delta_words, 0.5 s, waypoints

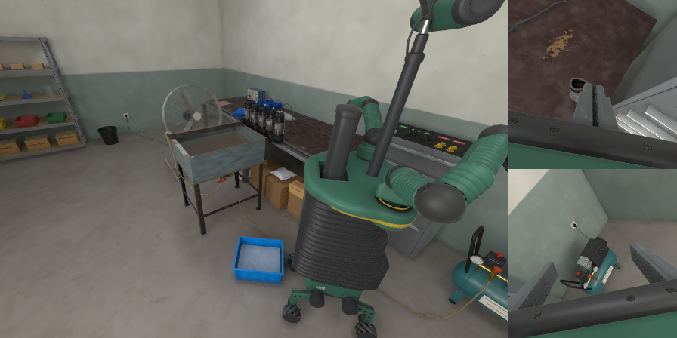R 909 345 531, 86 50 -8, -26 30 -92, 110. L 839 596 1758, 34 80 50, 82 0 -57, 4. Base. Camera 988, 1 51 86, 100 -2 0

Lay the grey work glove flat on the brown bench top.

R near 1 tipaway 0 L left 8 down 3 away 22 tipaway 1 ccw 2 tipright 1 close 3 B500500500
